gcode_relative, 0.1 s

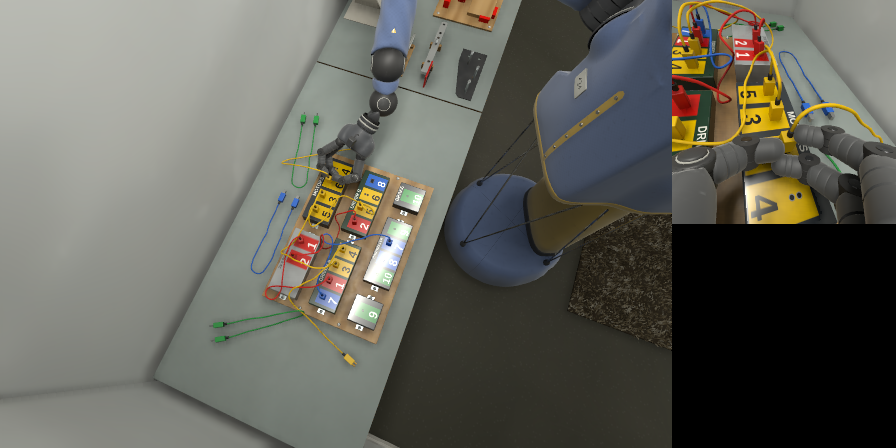R 800 105 923, 57 57 -60, 77 -63 13, 0, tips 0 -11 159, 15 18 164, -15 -1 157. Base. Camera 724 614 2005, 5 -32 -95, -100 -1 -5

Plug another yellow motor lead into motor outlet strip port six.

G4 P0
